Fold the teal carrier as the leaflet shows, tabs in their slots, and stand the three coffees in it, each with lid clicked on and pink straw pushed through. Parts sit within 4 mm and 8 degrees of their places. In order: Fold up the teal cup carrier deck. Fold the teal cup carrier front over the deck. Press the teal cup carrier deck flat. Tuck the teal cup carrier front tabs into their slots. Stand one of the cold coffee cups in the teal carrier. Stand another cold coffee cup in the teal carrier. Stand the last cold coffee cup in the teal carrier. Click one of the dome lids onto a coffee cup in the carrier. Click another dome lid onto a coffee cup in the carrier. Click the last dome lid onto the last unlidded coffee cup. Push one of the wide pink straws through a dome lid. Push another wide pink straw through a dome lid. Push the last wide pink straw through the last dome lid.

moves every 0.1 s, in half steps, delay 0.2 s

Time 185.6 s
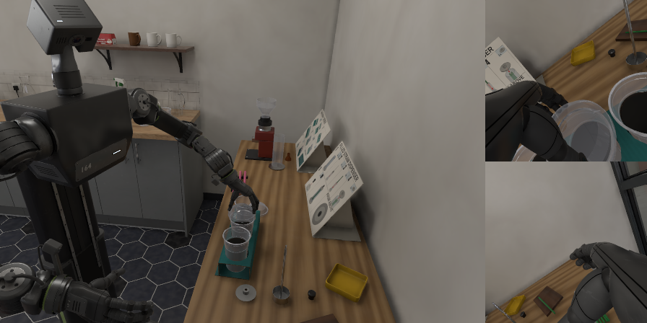C525 R449620358569534564569499427081t513480599i518598599m503599601r490599597l476596580e332588343 L502658480498599490401499511075t512507604i518419606m504419606r490424602l477423590e444615555

L497524501
L497522501
L496526500t501483502i498511501m500504500
L496528500
Lt501480502i499509501r500502500
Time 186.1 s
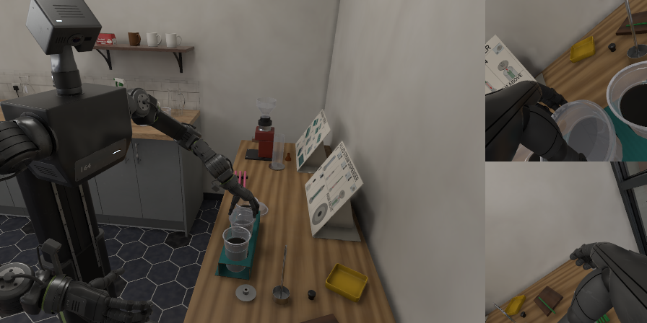C525 R449620359569534564569499427081t513480599i518598599m503599601r490599597l476596580e332587343 L503662481500600492401501511076t512508604i518419606m504419605r490424602l477423590e443617554

hold
L497518503
L497510503
L497500503
L497492501
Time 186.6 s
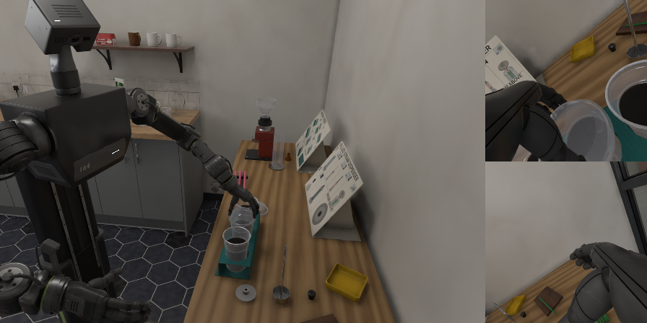C525 R449620358569534564569499427081t513480599i518598599m503599601r490599597l476596580e332588343 L503663481501600492401502511077t512507604i518418605m503418605r489423601l477423590e442617553

L497488501
L497484501
hold
hold
hold
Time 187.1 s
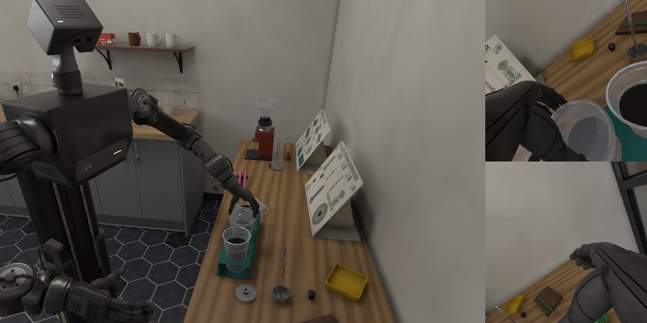C525 R450620358568534564569499427081t513480599i518598599m503599601r490599597l476596580e332588342 L503662481499600492401500511075t513506604i518418605m503418605r489423602l477423590e443617554

hold
hold
L499498502t499482502
hold
L499502502
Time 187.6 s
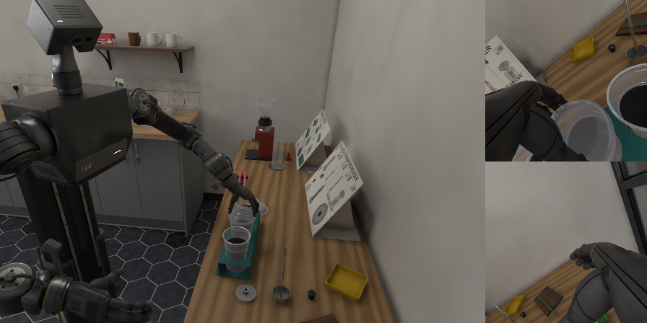C525 R449620359568534564569499427081t513480599i518598599m503599601r490599597l476596580e332587343 L502661481499600492401500511075t513506604i518418605m503418605r489423602l477423590e443617554

L497504501
L497506501
L497504501
L499502502
hold
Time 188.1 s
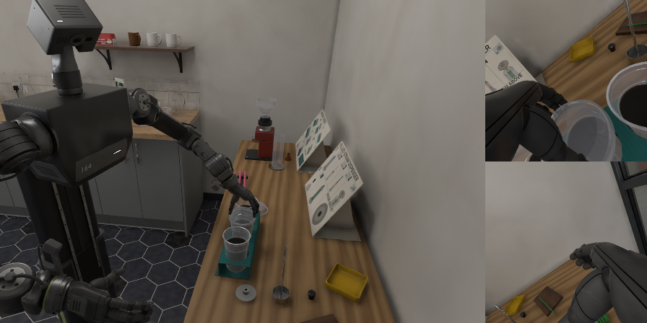C525 R449620359568534564569499427081t513480599i518598599m503599601r490599597l476596580e332587343 L503662481499600492401500511075t512506604i518418605m503418605r489423602l477423590e443617554

L498500504
hold
hold
hold
hold
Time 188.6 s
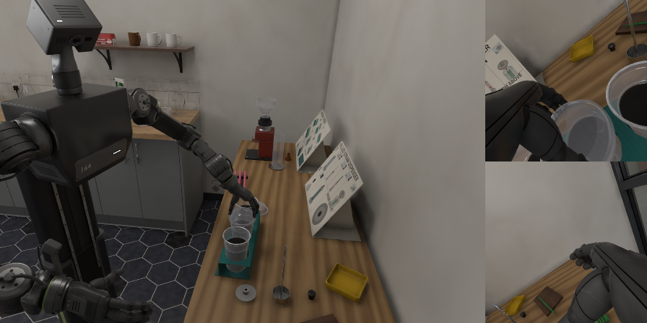C525 R449620358569534564569499427081t513480599i518598599m503599601r490599597l476596580e332588343 L503662481499600492401500511075t512506604i518418605m503418605r489423602l477423590e443617554

hold
hold
L497502503
hold
hold
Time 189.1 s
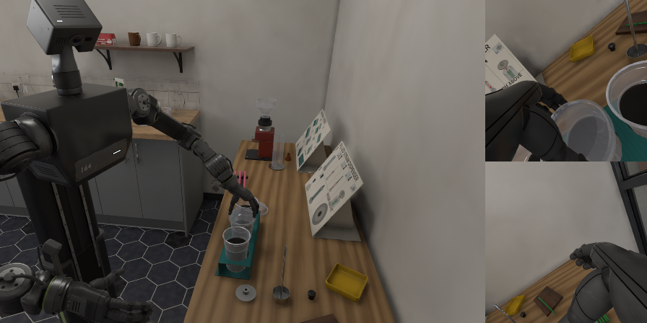C525 R449620358569534564569499427081t513480599i518598599m503599601r490599597l476596580e332588343 L503662481499600492401500511075t512506604i518418605m503418605r489423602l477423590e443617554

hold
R500506489496504500500t500502501i500498502m501496502r500498502l500497502 Lt499486502i500508501m500504500l500501501
R502516475493510501500t500503501i499500500m501498500r500496503l500496503 L498500504t500495501i500503500m500501500r500501500l500500501
R505536450485518504500t500508503i499496502m500497501 L499492502t500501500i500499500m500499500r500499500l500499500
R507554433480524506500t500503501i500497502 L499482502t500501500i499499500m500499500r500498500
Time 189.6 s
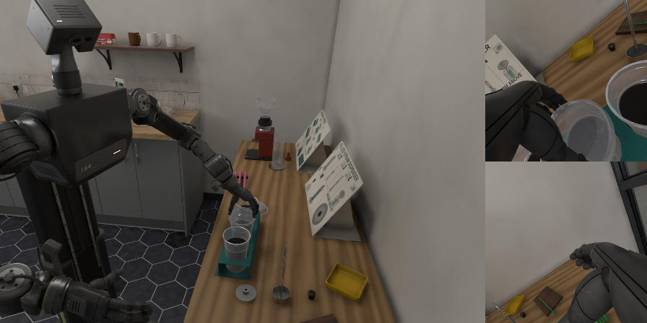C525 R449621358569534564568499427081t513481599i518598599m503598601r490599597l476595580e332588343 L502662481499600492401500511076t512506604i518418605m503418605r489423602l477422591e442617554

R510576422475528513500t500504501i500495502m500498501 L499464502t500501500i499498500m500498500r500498500l500497499
R515590421473530517500t500497499i500499501m500499501 L497450501t500502500i500497500m500497500r500497500l500496498
R523602434472526523500t500501500i500497501 L499438502t500505499i500493499m500493500r500488500l500493496
R530610452473520527500t500509503i500495502m500497501 L499438502t500504499i500495499r500488500l500492496e525468509
R539614476472510534500t500499500i500501499m500501500e575542489 L499448502t500502499e526464511
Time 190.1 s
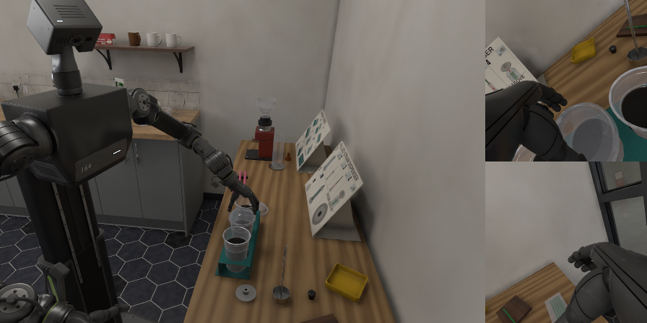C525 R452633344575546547556492418081t513486601i518593602m503594602r490595600l476592583e334594343 L502658481499600492401500511081t513508604i518415605m503415605r489420602l477421590e443615555

R547614497475502537500i500503499m500501500 L499462502e524466510
R556608518476492540500 L499478502l499497498
R559596535479484539500
R560582546479478537500
R561568555478474534500
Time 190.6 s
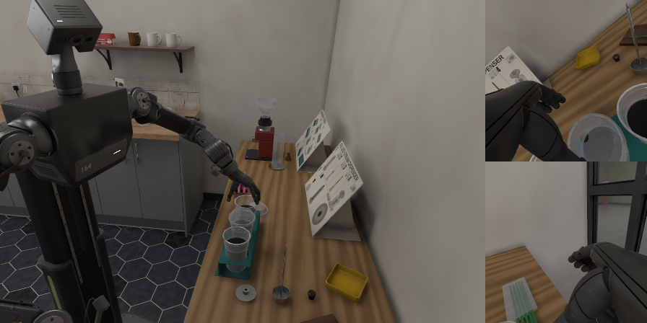C525 R460658338565569531553488416081t512485601i518594601m503595603r490595600l476592583e349604342 L503648481499600492401500511081t513512603i518410604m503410605r489409602l477413586e448609557

R560554557479470532500
R559544559480468531500
R556532557481466529500
R553526558480464526500
R550518555479464523500
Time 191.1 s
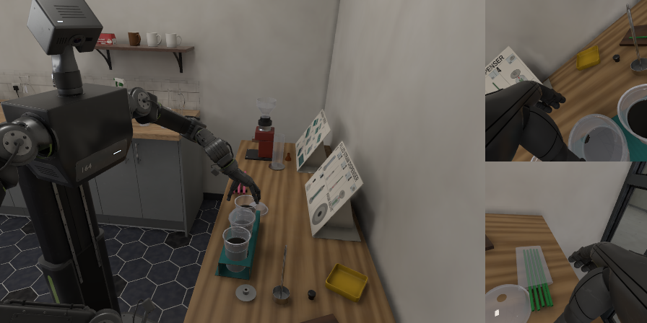C525 R473673348540587529570492429081t513484600i518594602m503595603r490595600l476592583e369610342 L503647481499600492401500511081t512512602i518410604m503410605r489409602l477414587e448609557

R546512553479464523500
R543506547480464522500
R538502543480466520500e573482513
R529498533483472514500
R521496522487480510500
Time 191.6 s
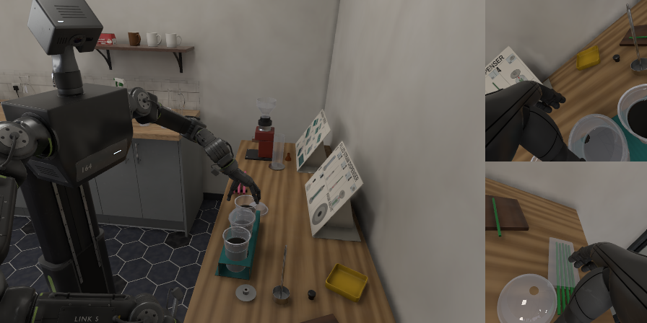C525 R483678360516596523587497451081t513484600i518594602m503595603r490595600l476592583e387610345 L503647481499600492401500511081t512512602i518410604m503410605r489409602l477414587e448609557

R510498513
hold
hold
hold
hold
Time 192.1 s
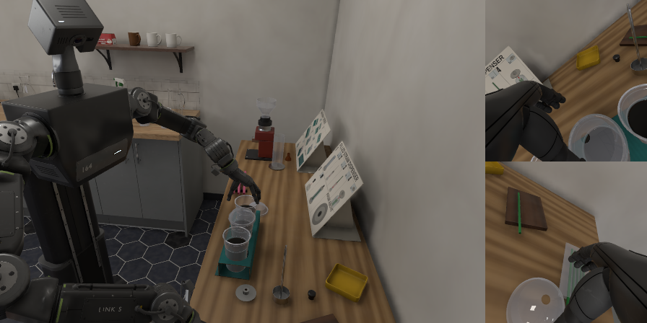C525 R487678364506598516593500464081t513484600i518594602m503595603r490595600l476592583e395607347 L503648481499600492401500511081t512512602i518410604m503410605r489409602l477413586e448609557

Ll500498499
hold
L498498499
hold
hold
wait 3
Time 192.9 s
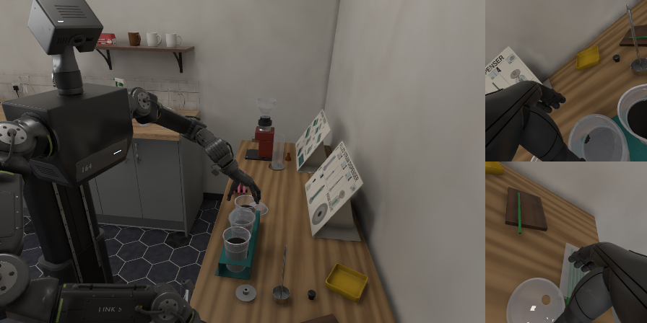C525 R487678364507598516593500464081t513484600i518594602m503595603r490595600l476592583e395607347 L503647481499600492401500511081t512512602i518410604m503410605r489409602l477411585e448609557

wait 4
R499504502500496500500
R499510502500492500500
R501520503500482500500
R500530504500476500500
R500538504500470500500
R498542504500470500500
R499544502500474500500
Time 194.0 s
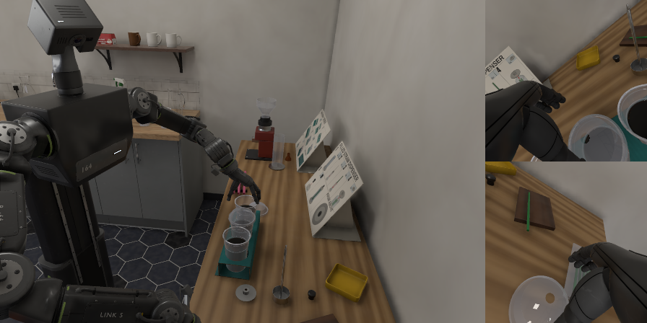C525 R488682365505598517596500473081t513484600i518594602m503595603r490595600l476592583e396607347 L503647481499600492401500511081t512512602i518410604m503410605r489409602l477411585e448609557

R500546500500482500500
R499544502500490500500
R499540502
R497530501
R497520501
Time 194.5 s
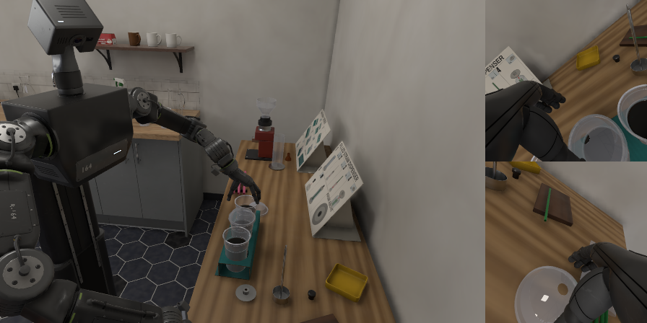C525 R488692365502598518599501489081t513484600i518594602m503595603r490595600l476592583e401608351 L503647481499600492401500511081t512512602i518410604m503410605r489409602l477411585e448609557

R497510501
hold
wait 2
Rt500503501i500496502m500497501r500496502l501497502
Rt500505503i500494503m500495503r500494503l501495503
Ri500494503r500494502
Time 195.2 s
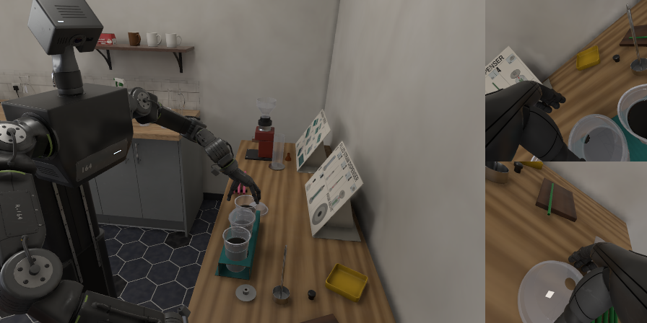C525 R488696365501598518599501489081t513484600i518594602m503595603r490595600l476592583e403610353 L503647481499600492401500511081t512512602i518410604m503410605r489409602l477411585e448609557

Rt500504502i500495502m500495501r500494501l500497502
Rt500505502i500496501m500494500r500495500
Ri500495501r500495500
Rt500499500i500495500m500500501r500495500
Rt500499500i500495500r499495500
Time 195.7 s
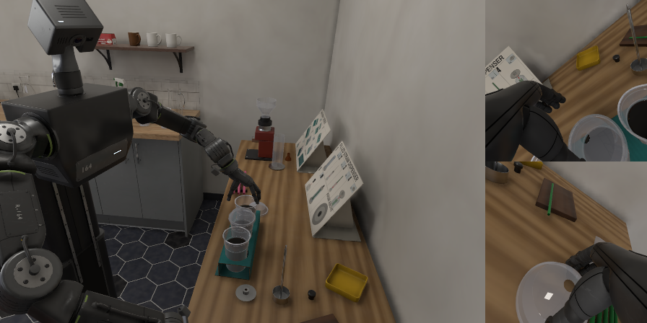C525 R488696365502598517599500489081t513490603i517586605m503588605r490586602l477587586e403610353 L503647481499600492401500511081t512512602i518410604m503410605r489409602l477411585e448609557

Ri500499500m500499500l500499501
Rt500505502i500499501m500497500l500495503
Rt500507502i500499501r500499500l500494503
hold
Rt500507502i500497500m500497500r500498500l500497501
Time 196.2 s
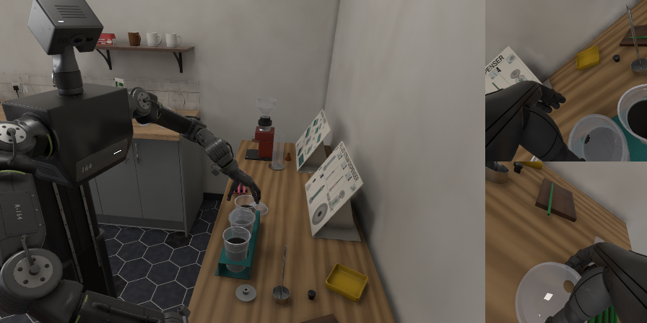C525 R488696365502598517599500489081t513489603i517582606m503587605r489581602l476585587e403610353 L503647481499600492401500511081t512512602i518410604m503410605r489409602l477411585e448609557

Rt499505501
Rt499506501i500496500m500495500r500497500l500498501 L498498499
Rm500496500
hold
R496494500 L505498504
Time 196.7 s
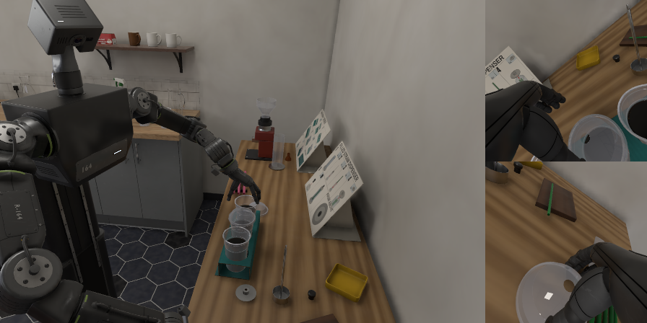C525 R488696365502598517599500489080t512491604i517581605m503585605r489579602l476579590e403610353 L503647481499600492401500511081t512512602i518410604m503410605r489409602l477411585e448609557

R497486501 L519498513500498500500
R498468505500498500500t500508502i500495500m500496500 L545498526498496499500
R500448511500496500500i500494500r500499500l500498501e493472477 L574498541497492501500
R500426524500492500500e491462470 L592498558496490500500
R501408538500486500500 L599498574496488498500
R503396554500480500500 L590498592496488498500
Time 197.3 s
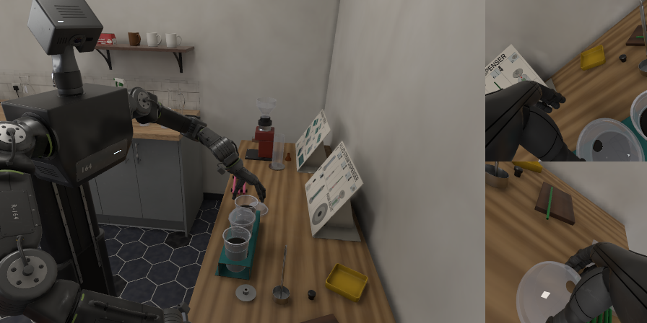C525 R488692365502598517599500489077t512492604i518580605m503583605r489577602l477578591e402608351 L509647484499600491400500509081t512512602i518410604m503410605r489409602l477411585e449608557

R504388565500476500500t501507502i500495501r500499500 L574498609496488498500
R505386572502474501500 L553502622496488498500
R505386574502474501500 L535512625496488498500
R505386574502472501500e524448491 L513534619496488498500
R505388574502474501500 L494558609496488498500
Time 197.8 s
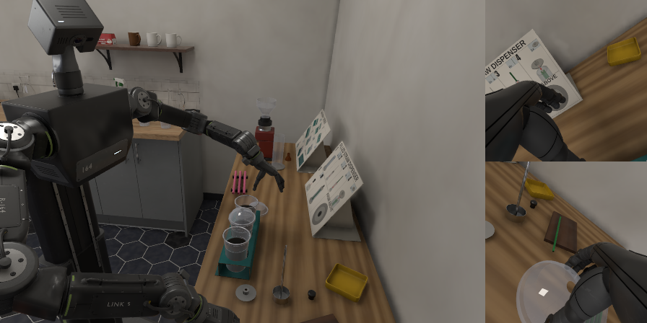C525 R490671376500599517600500502076t513493604i518580605m503582605r489576602l477576591e401599345 L527647503499599488400499501081t512512602i518410604m503410605r489409602l477411585e449601561

R507400579502472501500 L479580598496488498500
R509418589502474501500 L467596590496488498500
R510444603500472500500 L463602584496488498500
R510468616500474500500 L460600581496488498500
R511486625500474500500 L465588570498490499500
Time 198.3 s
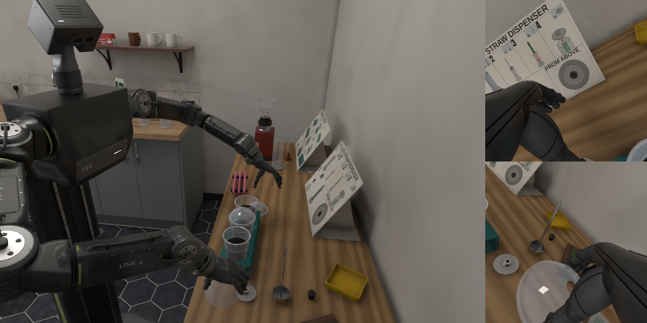C525 R491649392496599517598500521075t513493604i518580605m503582605r489576602l477576591e406590344 L527660526501599485400500492081t512512602i518410604m503409605r489409602l477411585e441595569

R513494630502474501500e568508558 L472566553498492499500
R513500630502474501500e569508566 L481542533
R511508629503474499500e567510571 L488520517
R512518627501474498500 L494506504
R510528627501474498500
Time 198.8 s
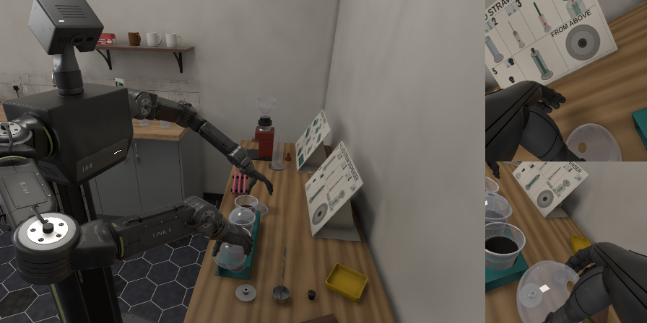C525 R494645418492598516592501540074t513494605i518580605m503581605r489576602l477576591e419591354 L521677540503598483401500486081t512512602i518410604m503409605r489409602l477411585e436597571

R510536622501476498500
R509538618501476498500
R508534602501480498500
R505526579501484498500
R501516548501490498500
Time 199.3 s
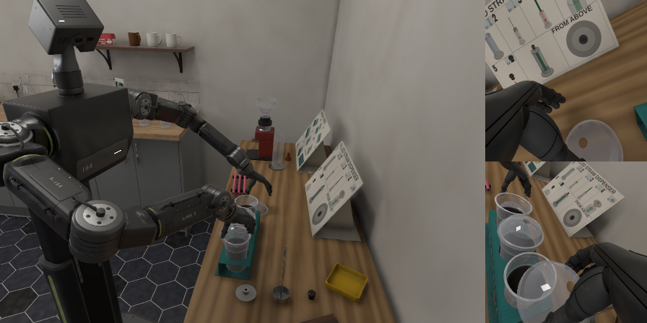C525 R497651445490598514583501556074t513494605i518580605m503581605r489576602l477576591e431595372 L521679540503598483401500486081t512512602i518410604m503409605r489409602l477411585e436598571

R499508522t499505501i500495501r500499500
R498502505
hold
hold
hold
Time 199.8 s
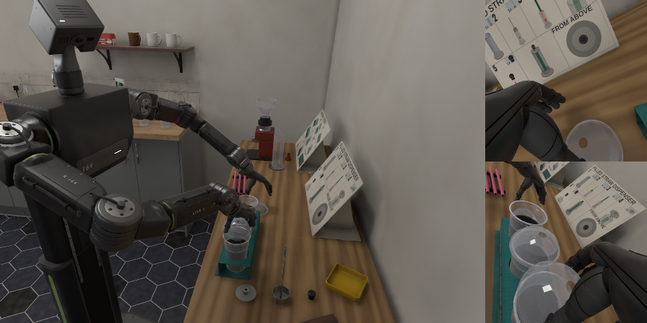C525 R498655455489598514578500563075t512493604i518580606m503581605r489576602l477576591e434598381 L521678540503598483401500486081t512512602i518410604m503409605r489409602l477411585e436598571

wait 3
R497498497 L495496498
hold
hold
R496498498t501508502i499494500m500498501r500499500
hold
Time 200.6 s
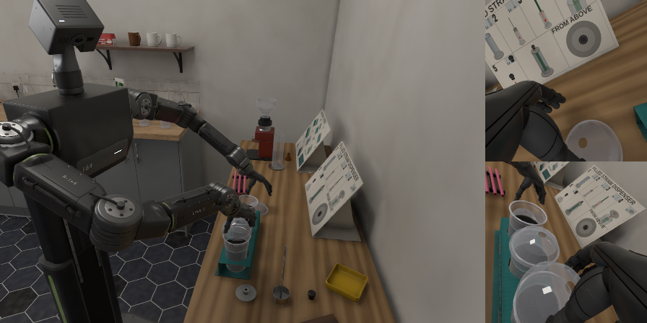C525 R498655455489598514578500562077t512491604i518580606m503582605r489576602l477576591e434598381 L521678540503598483401500486081t512512602i518410604m503409605r489409602l477411585e436598571

hold
R496502500498500499500t501512503i500492501m500497500r500499500
R496506500495500498500t501517503i500489501m500496500r500498500
R494514504490500493500t501518503e508494512
R495520507488500493500t500517503m500496500r500499500
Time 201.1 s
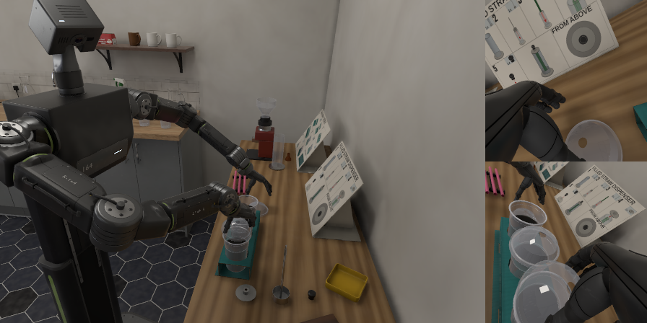C525 R498655455489598514578500562077t513491604i517580605m503582605r489575602l477576591e434598381 L521678540503598483401500486081t512512602i518410604m503409605r489409602l477411585e436598571

R494524508487500490500
R495526507488500493500
R494524504
R496522500
R495522498
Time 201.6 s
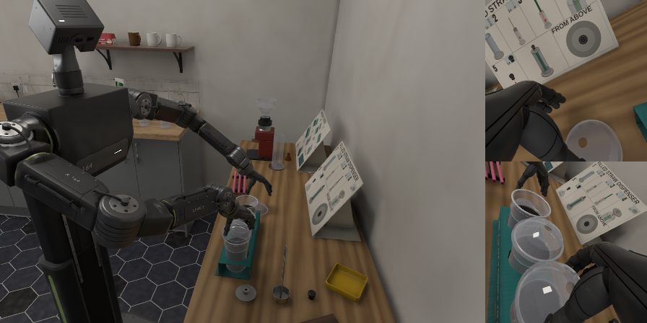C525 R498660456494600506578501562076t513492604i518580605m503582605r489574602l477576591e435598383 L521678540503598483401500486081t512512602i518410604m503409605r489409602l477411585e436598571

R495522498
R493524497t500511502i500491501m500497500
R493526497t500508502i500493501m500497501
R493526497t500510502i500494501
R493522497499500502500
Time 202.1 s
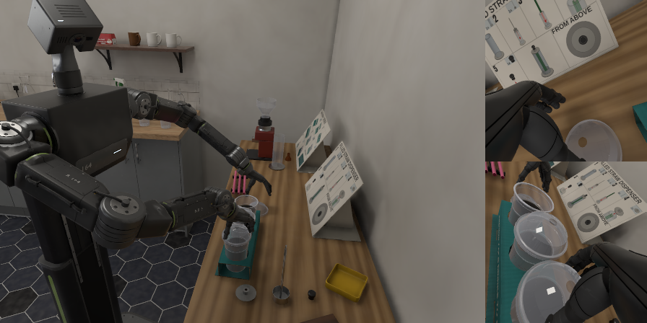C525 R498663457496600504578500562077t512492604i518581605m503582605r489575602l477576591e435600385 L520678540503598483401500486081t512512602i518410604m503409605r489409602l477411585e436598571

R493516497
R493510497
R493500497
R493490497
R493486497
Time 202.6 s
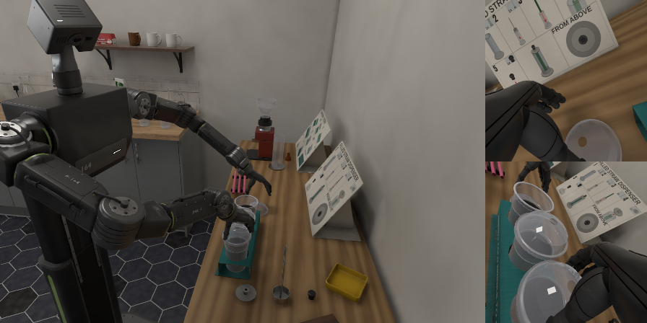C525 R498663456497600505578499562078t512492604i517581605m503583604r489576602l477576591e434600384 L520678540503598483401500486081t512512602i518410604m503409605r489409602l477411585e436598570

R495484498
R494484499m500496500
hold
hold
Rm500497500
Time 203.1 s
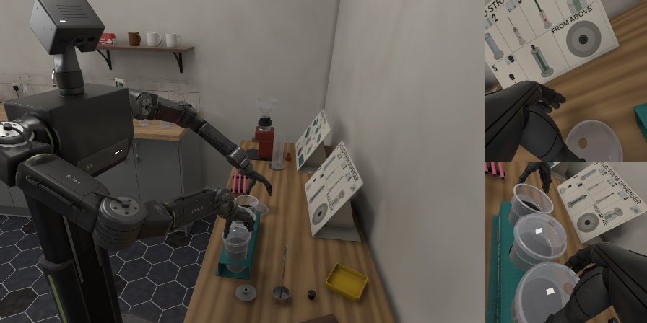C525 R498661456496600504578501562074t512494604i518580605m503582606r489575602l477576591e434599383 L521678540503598483401500486081t512512602i518410604m503409605r489409602l477411585e436598571

hold
hold
L496498498
R497496497
R499494497
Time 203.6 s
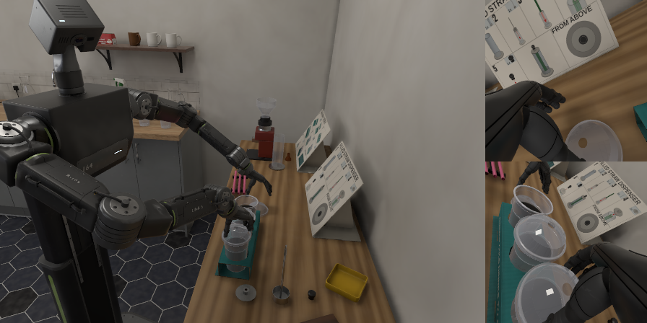C525 R497661456495600504578501562072t512495605i518579605m503581605r489574602l477576591e435599383 L521678540503598483401500486081t512512602i518410604m503409605r489409602l477411585e436598571

R501492498
R501492498
Ri500494500
hold
Rm500498500r500499500l500499500
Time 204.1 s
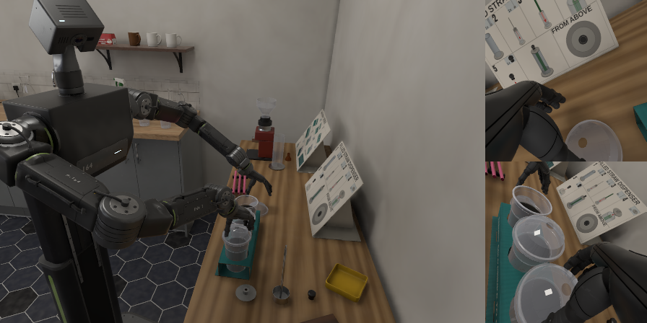C525 R498660456495600504578501562070t512497605i518579606m503580605r489574602l477576591e435598383 L521678540503598483401500486081t512512602i518410604m503409605r489409602l477411585e436598571

Rt500506501m500498500
R496498498m500497500
hold
Rr500499500
L496502498t500504498i500496497m500496497r500496498l500497498
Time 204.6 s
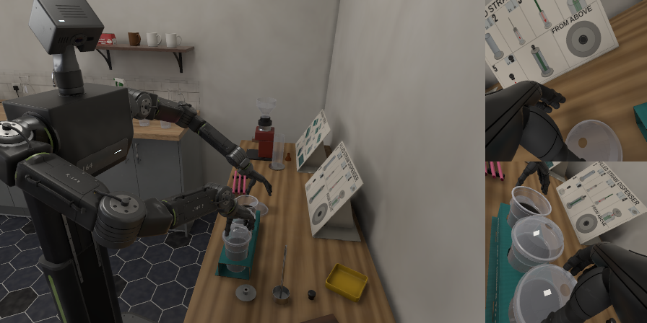C525 R498659456495600504578501562068t512497605i518577605m503579605r489573602l477575591e435598383 L521678540503598483401500486081t512512602i518410604m503409605r489409602l477411585e436598571

L496512498
L496526500l500497498
Ri500496501 L495544502i500497498
L497554503i500497498
L497560501i500497498
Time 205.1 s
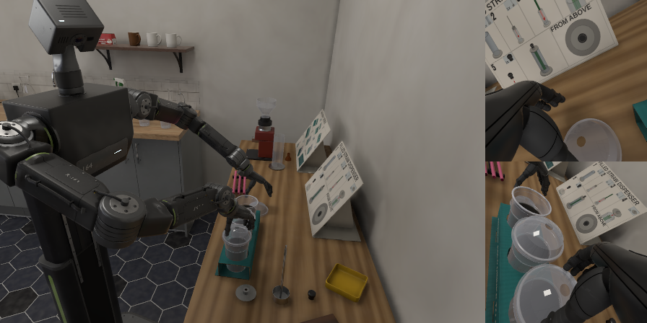C525 R498659456495600504578501562067t512498605i518577605m503579605r489572602l477575591e435598383 L521680540503598483401500486081t512516601i518409603m503406602r489405600l477408583e436600570

L497556501
L496548498
L496536498
L496524498
L498512499
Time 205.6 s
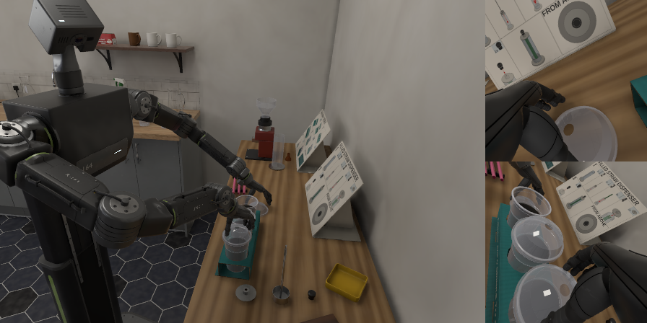C525 R498659456495600504578501562067t512498605i518577606m503579605r489572602l477575591e435598383 L521692541503598482401500486081t512516600i518409603m503406602r489405600l477408583e436608565

hold
L496500498
hold
hold
hold
Ri499495500 Lt500497502i500504502m500502502r501504502l500506504
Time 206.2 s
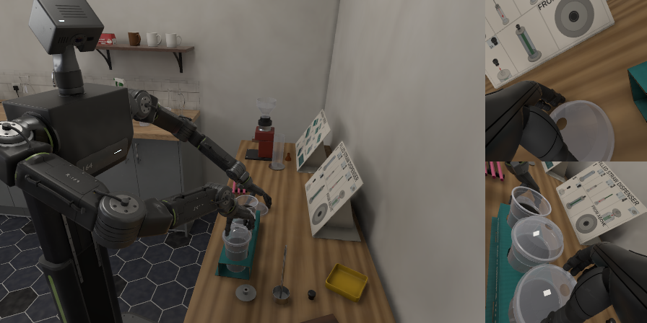C525 R498659456495600504578501562067t512498605i518577606m503579605r489572602l477575591e435598383 L520696541503598483401500486081t512516600i518409603m503406602r489405600l477408583e436611563

Lt500495503i500506502m500504503r501507502l500507505
Lt500494503m500505503
Ri500496500 Lt500493502i500504500m500506501r500505501l500504502
Rt499504500 Li500505500m500506500r500506500l500504502
Lt500494501i500505500m500505500r500506500l500505502
Rl500499500 Lt500496501i500501500m500500501r500506500l500501501
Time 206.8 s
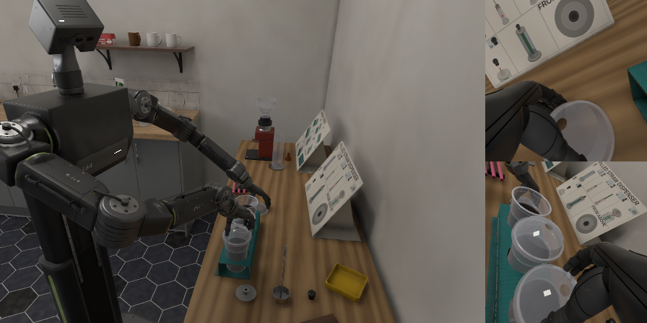C525 R498659456495600504578501562067t512498605i517576606m503579605r489572602l477575591e435598383 L520696541503598483401500486081t512510603i517416605m503411605r490412602l477416588e436611563

Rt500505501r500499500 Lt500492503i500503501m500500501
Rm501497500
Ri500495501 Li500505501m500503500r500501500
Ri500495500 Lt500495501
Rm500497500
